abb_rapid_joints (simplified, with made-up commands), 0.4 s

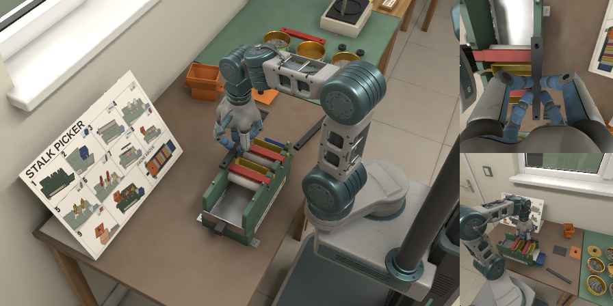R joints -56 69 -6 118 0 68 32, 432 75 165, -1 0 -100, 72 -70 -1, 22, tips 0 -20 155, 21 0 156, 0 21 157, -21 0 157. Torso joints 508. Camera 43 846 1115, 31 -58 -75, -88 -47 0
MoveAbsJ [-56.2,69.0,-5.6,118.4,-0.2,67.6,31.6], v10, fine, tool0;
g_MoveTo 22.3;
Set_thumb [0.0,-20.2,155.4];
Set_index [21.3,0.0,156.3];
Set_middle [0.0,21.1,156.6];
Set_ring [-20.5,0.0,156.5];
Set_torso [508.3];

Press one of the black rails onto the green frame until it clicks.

MoveAbsJ [-56.3,69.1,-4.4,120.4,-0.2,64.3,31.7], v40, fine, tool0;
g_MoveTo 7.6;
Set_thumb [0.0,11.0,133.9];
Set_index [-26.7,1.0,113.3];
Set_middle [0.0,-27.9,112.6];
Set_ring [28.2,0.0,113.6];
